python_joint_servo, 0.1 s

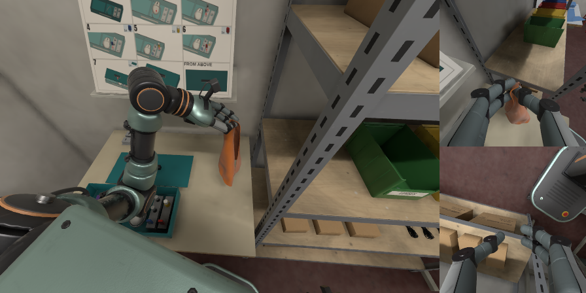R joints -45 4 135 -1 -80 -121, 221 -257 775, 17 -5 -98, -55 83 -14, 26, tips 0 -22 145, 12 21 147, -12 21 146. L joints 25 17 139 54 -106 81, 475 134 1160, 55 -57 -61, -76 -64 -8, 0, tips 0 7 146, 12 -4 148, -12 -4 147. Torso joints 733. Base. Head 22 50. Camera 123 29 1491, 60 24 -77, 37 -93 0
right.servo_j([-0.791, 0.069, 2.361, -0.011, -1.395, -2.108])
right.gripper.move(0.026)
right.move_thumb(0.000, -0.022, 0.145)
right.move_index(0.012, 0.021, 0.147)
right.move_middle(-0.012, 0.021, 0.146)
left.servo_j([0.436, 0.302, 2.430, 0.947, -1.858, 1.411])
left.gripper.move(0.000)
left.move_thumb(0.000, 0.007, 0.146)
left.move_index(0.012, -0.004, 0.148)
left.move_middle(-0.012, -0.004, 0.147)
torso.move(0.733)
base.move(0.000, 0.000, 0.000)
head.move(0.383, 0.872)

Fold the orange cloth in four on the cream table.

right.move_index(0.012, 0.022, 0.147)
right.move_middle(-0.012, 0.021, 0.147)
left.move_thumb(0.000, -0.012, 0.136)
left.move_index(0.012, 0.013, 0.140)
left.move_middle(-0.012, 0.010, 0.140)
